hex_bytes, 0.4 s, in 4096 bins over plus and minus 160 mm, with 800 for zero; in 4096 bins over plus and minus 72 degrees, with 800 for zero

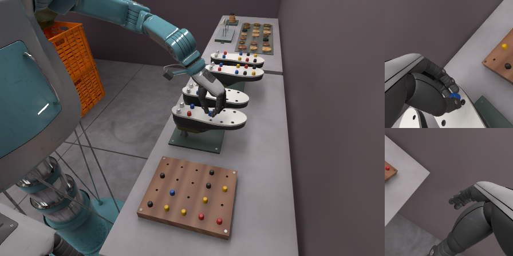R -199 346 96, 0 100 0, 94 0 -34, 96, tips 15 -12 123, 21 106 124, 4 106 125. L 53 441 554, 0 100 0, -92 0 40, 8, tips 15 -35 125, 24 -58 125, 6 -57 126. Base. Camera 586, -1 68 73, 100 1 0

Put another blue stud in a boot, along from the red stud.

8008008008008008000008008008008008008008008008007E27F882A8077F87EDFFF800800800800800800800800800800800800
